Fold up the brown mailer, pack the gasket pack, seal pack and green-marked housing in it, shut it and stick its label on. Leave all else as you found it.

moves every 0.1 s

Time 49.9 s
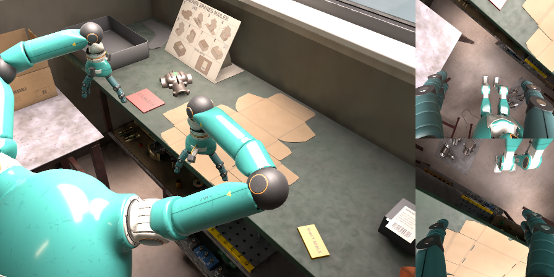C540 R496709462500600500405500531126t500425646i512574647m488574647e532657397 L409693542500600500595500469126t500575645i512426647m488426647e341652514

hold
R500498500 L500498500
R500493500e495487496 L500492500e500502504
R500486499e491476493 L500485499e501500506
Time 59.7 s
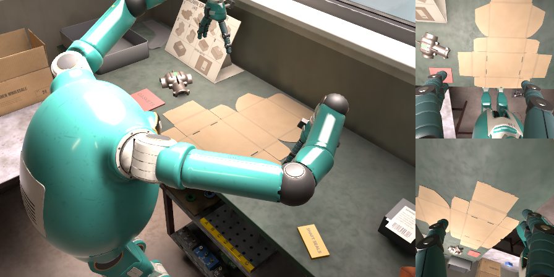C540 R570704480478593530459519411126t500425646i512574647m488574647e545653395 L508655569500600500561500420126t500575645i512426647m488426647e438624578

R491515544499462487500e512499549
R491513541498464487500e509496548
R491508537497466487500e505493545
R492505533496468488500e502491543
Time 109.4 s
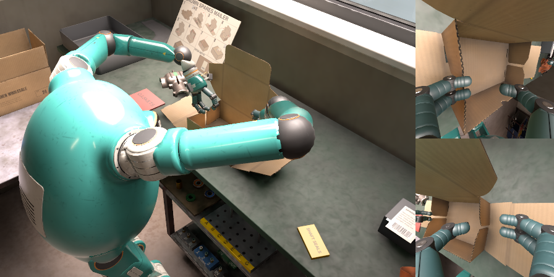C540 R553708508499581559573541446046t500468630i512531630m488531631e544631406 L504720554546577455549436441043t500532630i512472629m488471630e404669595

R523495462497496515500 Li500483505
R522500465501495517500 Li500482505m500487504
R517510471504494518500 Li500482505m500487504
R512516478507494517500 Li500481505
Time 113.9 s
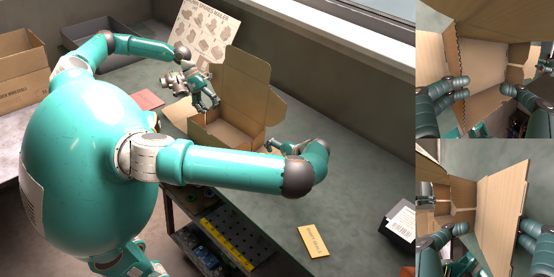C540 R556727495462568562557570458046t500468630i512531630m488531630e546653401 L504720554546577456549437440046t500532630i512470631m488469631e404669595

R491479510511497507500
R489472512512497508500
R487469515513497509500 Li500479504
R485472518513496509500
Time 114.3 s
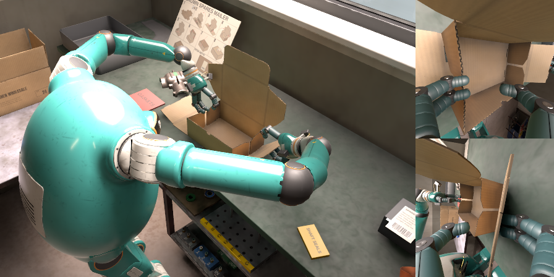C540 R551715500452551572549583474046t500468630i512531630m488531630e546656399 L504720554546577456549436441046t500532630i512468631m488470630e404669595

R482476521513496507500e501507503 Lm500493503
R479480524512497505500e502507507 Li500480504
R476483526511497504500e502509508
R475489528508498503500e502509511
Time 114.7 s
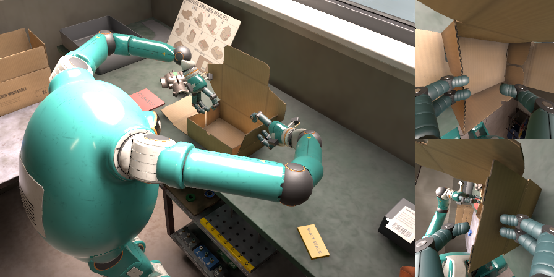C540 R541706511445535576544589492046t500468630i512531630m488531630e547659401 L504720554546577456549436441045t500532630i512468631m488470630e404669595

R475497528505499501500e503509514 Lm500492504
R481503524e502508513 Li500481504m500491504
R490509516501500500500e502508511
R497508508
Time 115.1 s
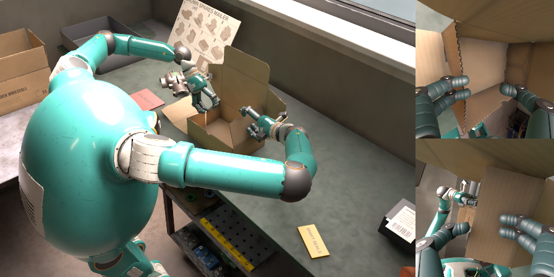C540 R534707519445532577544589495045t500468630i512531630m488530629e547662406 L504720554546577456549436441045t500532630i512468631m488471630e404669595

R500506504m500501501 Lm500490504
Rm500502502 Li500482504
hold
Rm500503502 Li500482503m500489503
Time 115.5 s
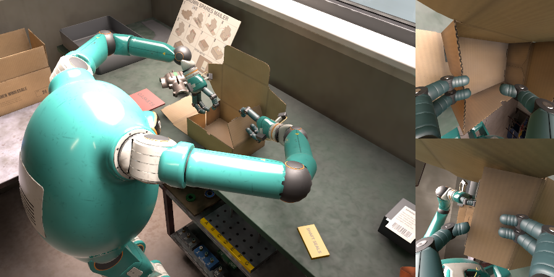C540 R534707519445532577545589495045t500468630i512531630m488529630e548663407 L504720554546577456549436441045t500532630i512468631m488471631e404669595

R504506502
R507512501m500504502
R508517501m500504502 Li500483504m500488503
R510519500499500500500
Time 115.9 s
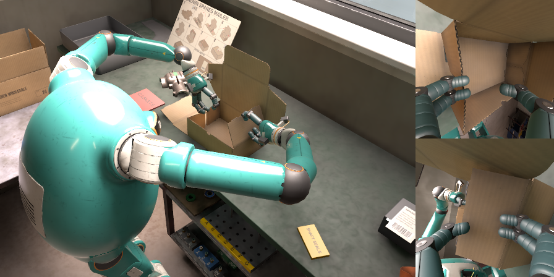C540 R536712518445532577545589495045t500468630i512531630m488529630e547665408 L504720554546577456549436441045t500532630i512468631m488470631e404669595

R509520500497501498500m500505503 Li500483504
R508521501494503495500 Lm500488503
R504519505488505490500m500504502 Lm500488503
R499515507481508484500m500500499
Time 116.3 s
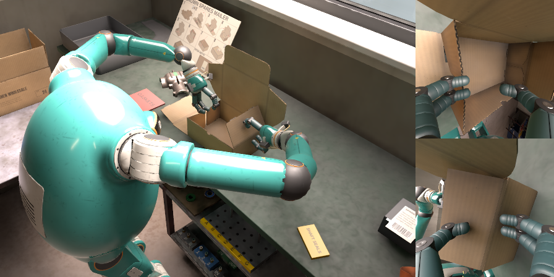C540 R539720518453548574553582481048t500468629i512531630m488534633e548664409 L504720554546577456549436441046t500532630i512468631m488470631e404669595

R497511508478510481500m500498498 Lm500488503
R497509507479510481500e499439531
R498509507480509482500m500498499e493438543 Li500484504
R499511507479509482500t500501501e483432559 Lm500488503
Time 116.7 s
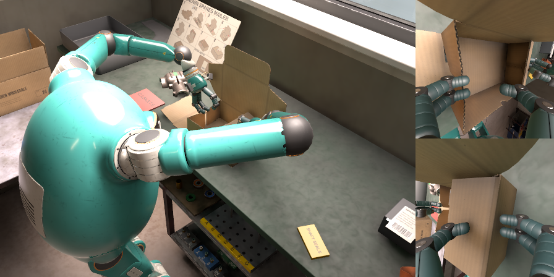C540 R538724520479577561568556452046t500468629i512531630m488532631e548640421 L504720554546577456549436441046t500532630i512468631m488469631e404669595

R500512506479509481500e469429575
R501515504479509481500e454437586
R503517503480509482500e445454586
R505520502483508484500e454479568 Li500484504
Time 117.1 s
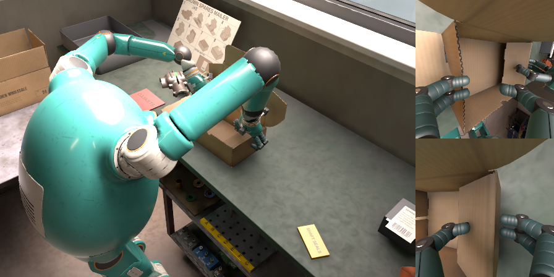C540 R538729521504592540571526435046t500468629i512531630m488531631e531615454 L504720554546577456549436441046t500532630i512469631m488469631e404669595

R505523502486507487500t500500501e470501548
R504517502491505492500e484507528
Re493504512
R501503501499500499500
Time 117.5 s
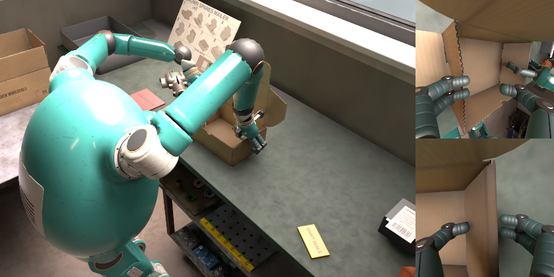C540 R539735521517595527568508427046t500467630i512531630m488531631e523616467 L504720554546577456549436440046t500532630i512469631m488469631e404669595

hold
hold
R502509500498501498500t500500501i500498500m500497500e502507503 Lm500489503
R503517500496502497500t500499500i500495500m500495500e504514506
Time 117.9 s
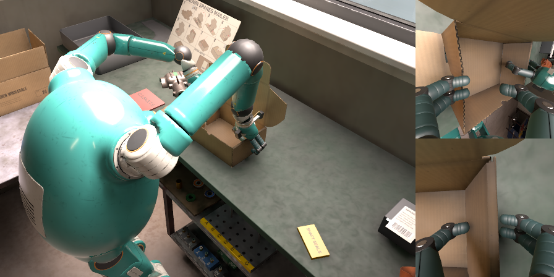C540 R539736521519595526568506427046t500467630i512531630m488531631e523617468 L504720554546577456549436440046t500532630i512469631m488469631e404669595

R504519499m500495500e506517505 Lm500490504
R504516499499500499500i500495500m500495500e507514501
R504510499500500499500i500495500m500495500e508510497
R503506499i500495500m500495500e508507495
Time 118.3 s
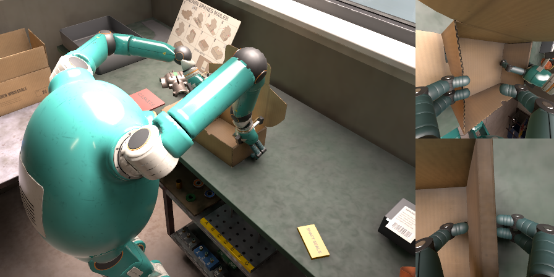C540 R540742520521595523568503426042t500466630i512525630m488525631e526622469 L504720554546577456549436441046t500532630i512469631m488469631e404669595

R503501499i500495500m500495500e507503493
R504500498i500495500m500495500e507502492
R504500498i500495500m500495500e508502491 Lm500490503
R504499498i500495500m500495500e508502491
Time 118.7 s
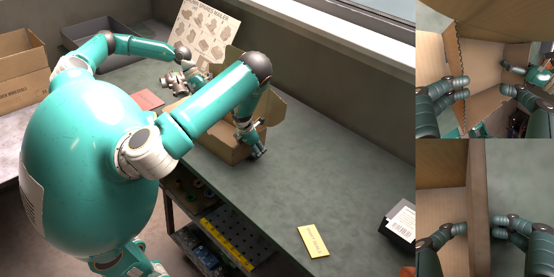C540 R541742519522595523567503426036t500465631i512518630m488518631e529624466 L504720554546577456549436441045t500532630i512469631m488469631e404669595

R504499498i500495500m500495500e507502491
R504499499t500502500i500495500m500495500e507503491
Ri500495500m500495500e507504492
Rt500501500i500495500m500495500
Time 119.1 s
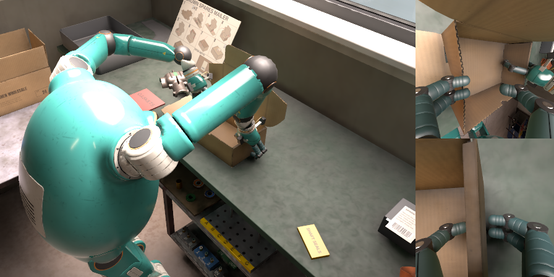C540 R542741518521595523568503426031t500465631i512513630m488512631e532625462 L504720554546577456549436441045t500532630i512469631m488469631e404669595

Ri500495500m500495500
Rt500501500i500495500m500495500
Ri500495500m500495500
Rt500501501i500495500m500495500
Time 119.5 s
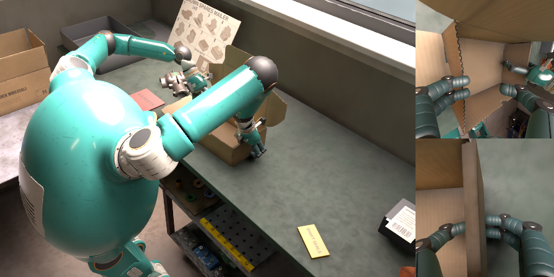C540 R542741518522595523568503426026t500464631i512507631m488507631e532625462 L504720554546577456549436440046t500532630i512469631m488469631e404669595

Rt500506499i500498498m500497498e503503497 Li500483504m500490502
R501501502502499502500t500516496i500493495m500492494
R501500502503498504500t500524491i500488491m500487490e510505486
Rt500524490i500487491m500486490
